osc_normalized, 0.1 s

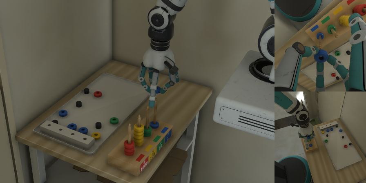R 407 31 199, 0 0 -100, 100 -4 0, 27, tips 0 -20 145, 91 -30 145, 14 18 146, -13 17 146, -89 -29 145. Base. Camera -53 1099 915, 38 -76 -53, -89 -46 3

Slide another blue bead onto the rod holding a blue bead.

[-0.002, -0.001, -0.055, 0.000, 0.000, 0.000, 0.85, 0.000, 0.000, 0.000, 0.000, 0.000, 0.000, 0.000, 0.000, 0.000, 0.000, 0.000, 0.000, 0.000, 0.000, 0.000, 0.000, 0.000, 0.000]
